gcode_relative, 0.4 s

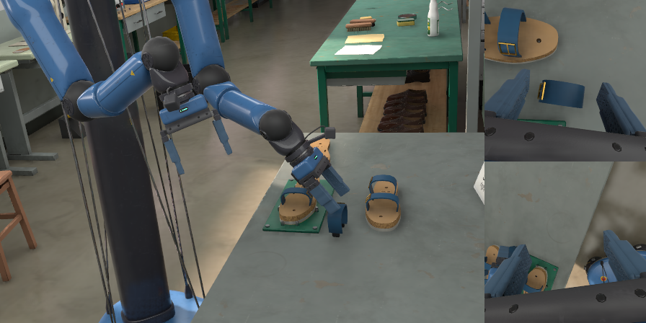R 594 21 274, 30 17 -94, -22 -94 -24, 94. L 592 336 89, 45 42 -79, 68 -73 0, 87. Base. Camera 1748 -392 741, -85 37 -37, 43 90 -10

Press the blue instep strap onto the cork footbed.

T2 G91 G1 X0.1 Y0.0 Z-33.7
